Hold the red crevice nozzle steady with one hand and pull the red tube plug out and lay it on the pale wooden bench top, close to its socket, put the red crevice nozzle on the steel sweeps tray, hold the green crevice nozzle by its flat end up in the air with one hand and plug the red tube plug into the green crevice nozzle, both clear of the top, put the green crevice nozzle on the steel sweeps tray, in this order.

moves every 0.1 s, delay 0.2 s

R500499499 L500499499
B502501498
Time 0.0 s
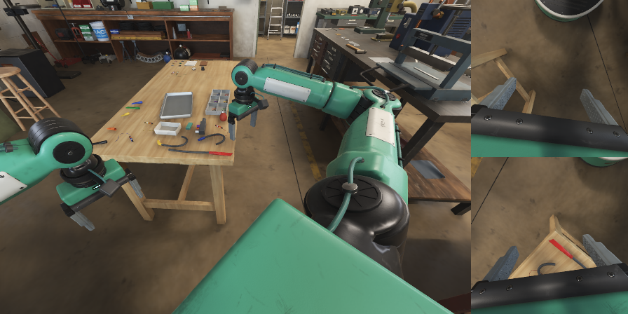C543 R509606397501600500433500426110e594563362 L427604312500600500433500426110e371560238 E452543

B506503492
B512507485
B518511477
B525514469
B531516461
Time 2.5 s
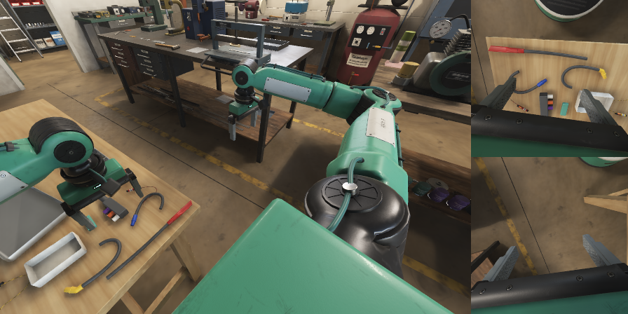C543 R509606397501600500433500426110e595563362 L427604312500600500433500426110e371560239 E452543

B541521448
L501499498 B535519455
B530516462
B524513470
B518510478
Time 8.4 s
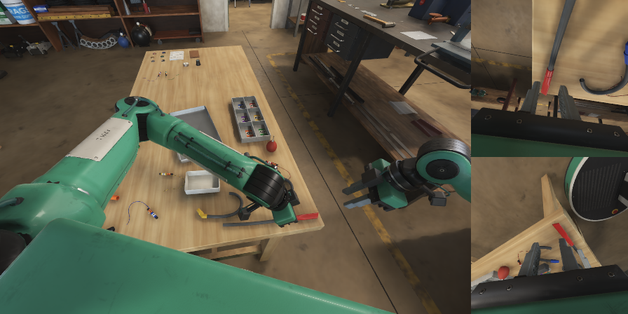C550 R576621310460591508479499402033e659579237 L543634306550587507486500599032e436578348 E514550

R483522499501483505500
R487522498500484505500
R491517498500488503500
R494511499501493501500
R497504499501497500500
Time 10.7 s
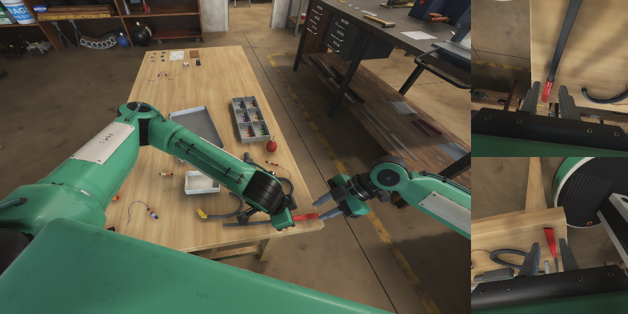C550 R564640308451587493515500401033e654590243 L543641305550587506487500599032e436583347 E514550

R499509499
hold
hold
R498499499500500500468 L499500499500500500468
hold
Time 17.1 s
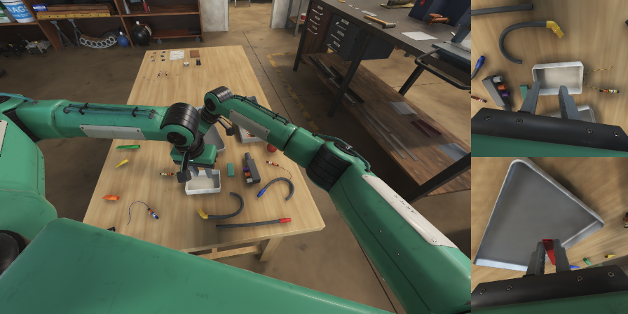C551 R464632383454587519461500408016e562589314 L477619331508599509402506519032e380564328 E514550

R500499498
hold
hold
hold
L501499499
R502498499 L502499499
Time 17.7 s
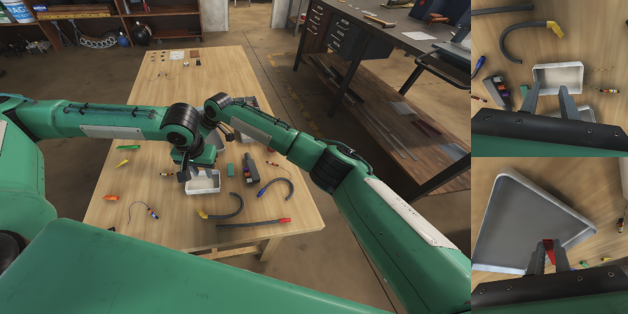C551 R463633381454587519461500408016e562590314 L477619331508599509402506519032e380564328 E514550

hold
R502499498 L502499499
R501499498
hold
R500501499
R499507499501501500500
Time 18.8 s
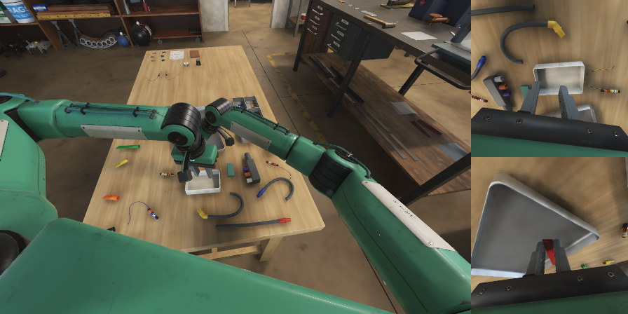C551 R462639381453586520460500408016e562594312 L477619331508599509402506519032e381564328 E514550

R501506499
hold
hold
R501499499500500500516 L496499501499498500500
L489499504498495499500
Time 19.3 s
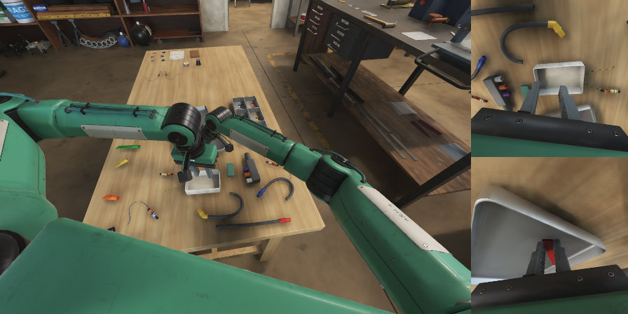C551 R462644381453586521460500408016e561596311 L477619331508599509402506519032e381564328 E514550

L480499509497491498500
L473499512496487498500
L467499515495484497500e469494470
L464500516494483497500
L462499518494482497500
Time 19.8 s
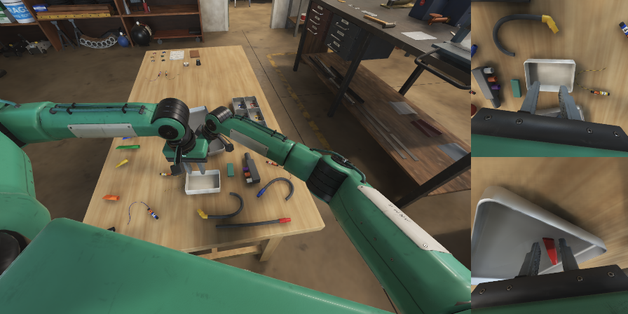C551 R462644381453586521460500408032e561596311 L468619335510599505401509504032e370563318 E514550

R500498499 L462499518493482497500
R501492499 L462499518494483497500
R502483498499500499500 L462499519494482497500
R505469494498498496500 L463499518494482497500
R509459489497496492500 L464499517494482497500
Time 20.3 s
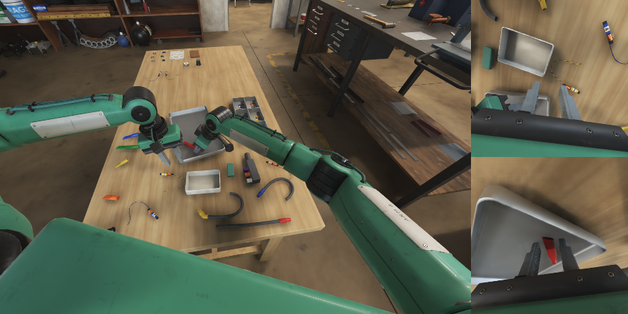C551 R463642380453586521460500408032e562594312 L448619345516599497405514471032e357561302 E514550

R517455480496493488500e508467511 L463499518494482497500
R525460472496492486500e514467510 L463498518494483498500
R534470464496492484500 L463498518494483498500
R540481459496492484500 L463498518494482497500
R543490455497492484500 L463499518494482497500
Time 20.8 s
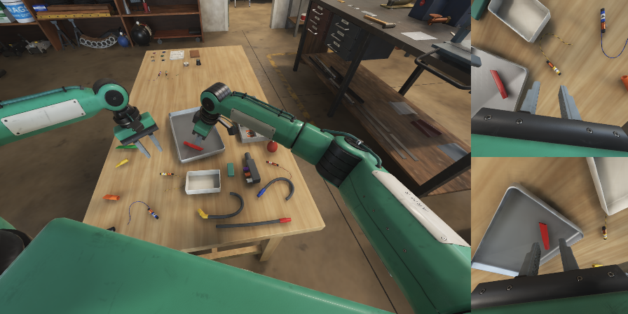C551 R471623372468594512469502405032e569580316 L429619355523597492420514441032e352559292 E514550

R543494455497492485500 L463499518494482497500
R543497455497493485500 L464500518494482497500
R544499454497493485500e527490497 L464500518494482497500
R544500454497493485500 L465501518495482497500
R543500455497493485500e525481497 L466502518495482497500
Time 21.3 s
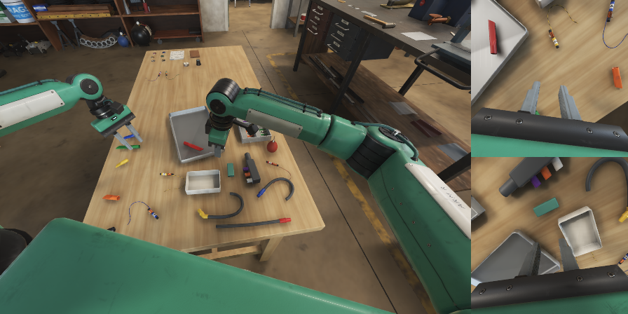C551 R492619350493600506482504402032e585575315 L410619366533594489444510417032e350559288 E514550

R543500455497493485500e523470498 L466503517495482497500
R543499455498493485500e521460498 L467505517495482497500
R544501454497493485500e519458497 L469510516495482496500e502501507
R544502455497493485500e514463496 L473514515496482496500
R543506457497493485500e509466496 L480520511497483496500
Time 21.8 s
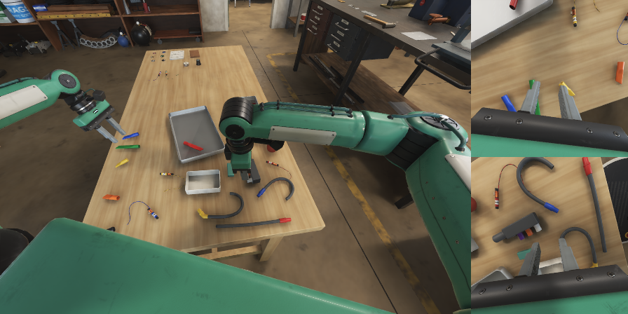C551 R514619327518598503496504400032e597559313 L392621375542591492474503403032e350559289 E514550

R541511457498493485500e504471497 L486526508498485496500
R535521464499493485500e495485501 L491523505500489497500
R528528473499493486500e484487505 L495514503501493498500
R518527483500495490500e481493506 L498505501
R510520490500497493500 L500502500500499500500
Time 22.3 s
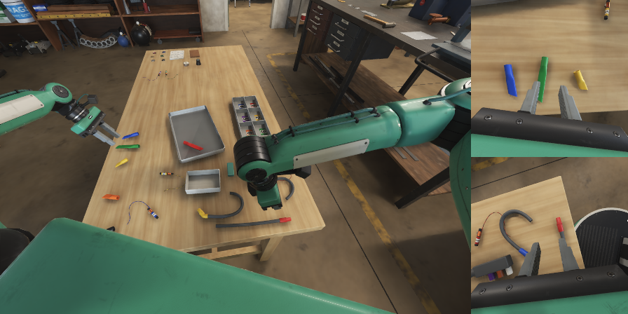C551 R534626307543590505509501400032e598547313 L383632381550587500500500400032e351561291 E514550

R504509496 L501498499
R502502498
hold
hold
hold
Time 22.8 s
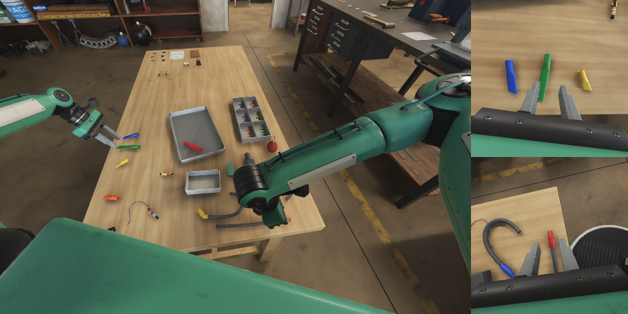C551 R537633304550586507513500401032e594547314 L383633381550587501501500400032e351561291 E514550

hold
hold
R500500499
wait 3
R501504499 L499505502500501500500
R502509499 L497511505
R503516499500499500500 L496516506500502500500
R503520498 L496518505500502500500
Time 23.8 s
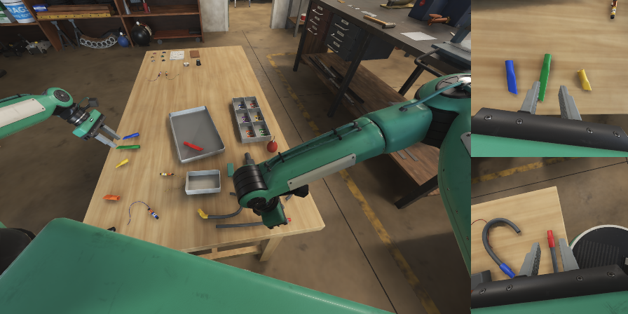C550 R537634304550586507513500401032e594549315 L383635382550587500500500400032e352562293 E514550

R502520498 L498517503
R501516499 L499512501
R501512499 L500506499
R500509499
R500505499
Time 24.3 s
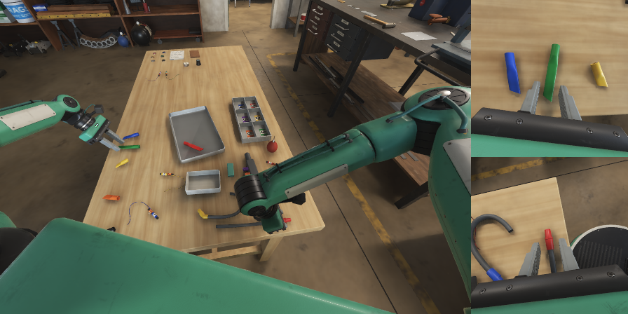C551 R538643304550586507514500401032e593555315 L381643384550586499499499400032e354565296 E514550

hold
hold
R501500499500500500468 L500499499500500500468
hold
hold
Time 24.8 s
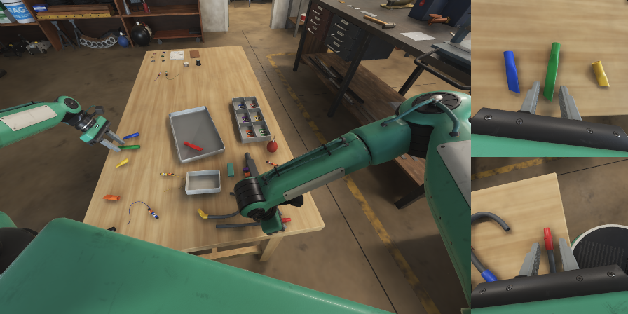C550 R538645304550586507514500401032e592556315 L381643384550586499499500400031e354565297 E514550

hold
L501499499
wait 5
R505495500 L501493499500501500500
R510487501 L502484499500502500500
R517473502501498500500 L505469498501506501500
R521462503501496500500 L510457496501511501500
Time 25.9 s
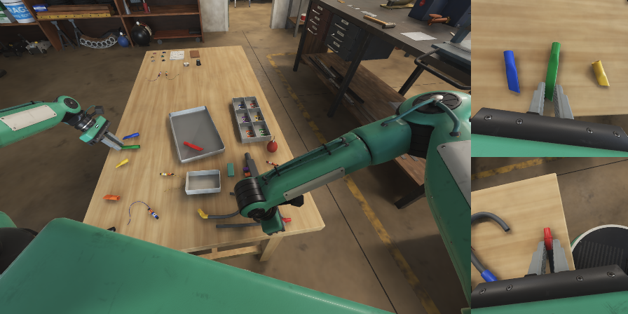C551 R539644304550586507514500401012e595554314 L381642384550586499498500400016e354564296 E514550

R516455503500490500500e520461488 L516453494500516501500
R506455504500484500500 L521455494499518500500
R496459505500481499500 L529463493500519500500
R491465505500480499500 L537472491500519500500e506494512
R486473505500480499500 L544480490500520501500
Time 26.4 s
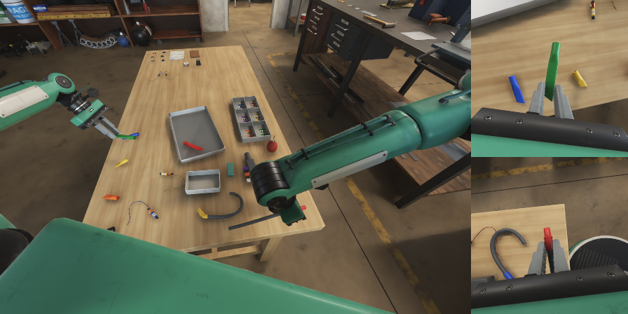C551 R545623306547587516531500405012e603536309 L388621382547587488474500403016e354561297 E514550

R482479506500480500500 L548483490500520501500
R477484507500480500500 L551488489500519501500
R474487507501480500500 L552491489501519500500
R472490507501480500500 L553493488501519500500
R470492507501480500500 L555494488500519500500
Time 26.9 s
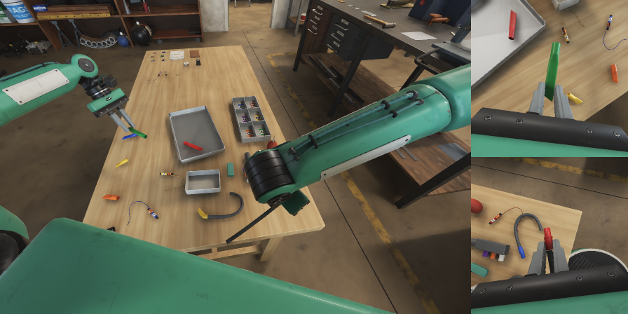C551 R536612310540586532563500422012e597527309 L411612377538588473442500418016e359560305 E514550

R469494507501480500500 L555494489500519500500e521499527
R468496507500480500500 L554494489501519500500
R466497507500480500500 L554494489501519500500
R466498507501480500500 L554494488501519501500
R466499507501480501500 L553494488500518501500
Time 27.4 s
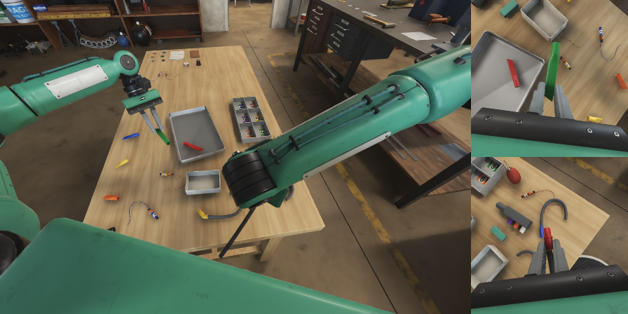C551 R520609314526586544586499450012e587526312 L439611371527589463418501443016e370561319 E514550

R465499507500480501500 L551494488501517500500e532499528
R464499507500480500500e483499502 L543495486501514500500e529498521
R463499507501480500500 L533496484501511500500e521498516
R463499507501480500500 L520497483500506500500
R465500507501480501500 L510498484
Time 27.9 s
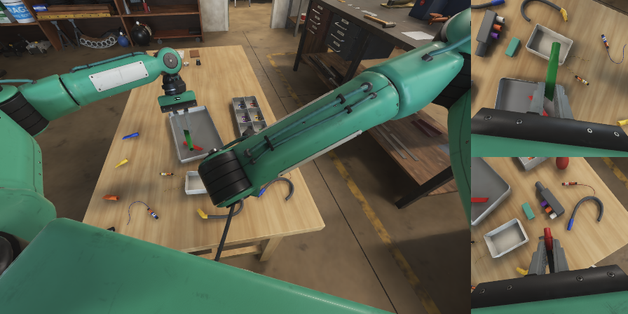C551 R501608318509585551599499483012e576525313 L463608365513590458405500470016e384560331 E514550

R465499508500480501500 L504499490
R465499510500481500500
R468499515500483500500 L501499498
R474499519501487501500
R484499519
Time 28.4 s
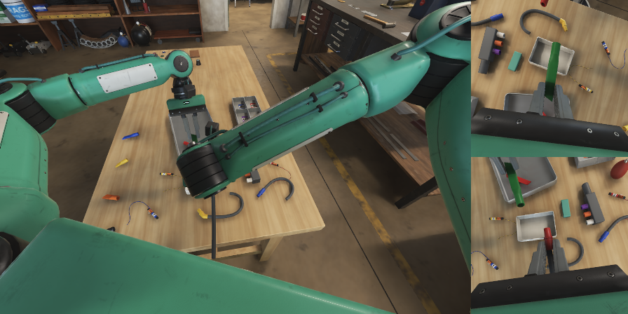C551 R482608324491585551598499518012e570527315 L467607360512590457404500473016e384560331 E514550

R492499516
R497499509500500500500
hold
hold
hold
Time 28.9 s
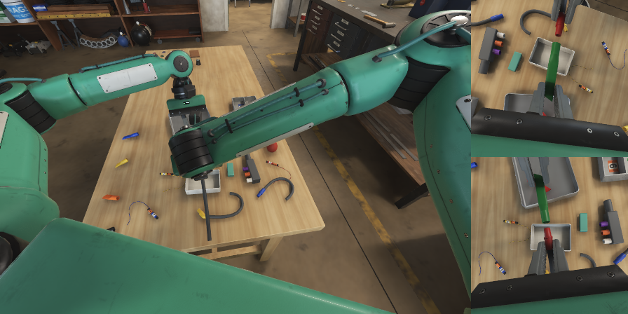C551 R475609332486585551596500527012e569528315 L468607360512590457404500473016e384560331 E514550

hold
R501501500501499500500
R501503500
R501503501501499501500
R501502502
R501501501500499500500
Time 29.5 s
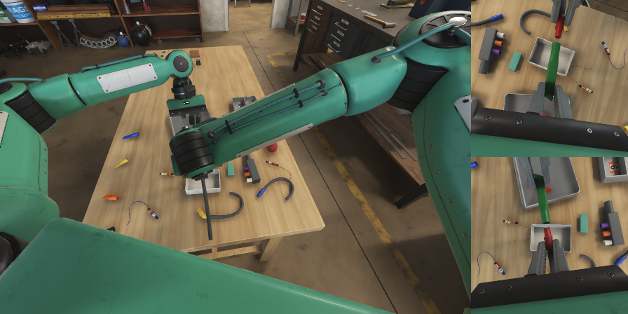C551 R476609332486585551596499528012e569529315 L468607360512590457404500473016e384560331 E514550

hold
hold
hold
R499499501501501500500
R499499503502501501500
R498499505
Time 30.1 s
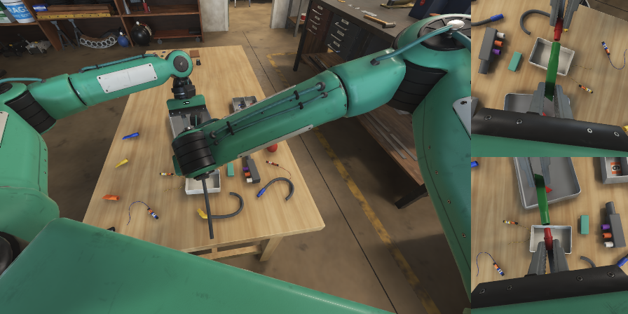C551 R476610333485584551596500529012e569529315 L468607360512590457404500473016e384560331 E514550

R499499505
hold
hold
hold
R499499503
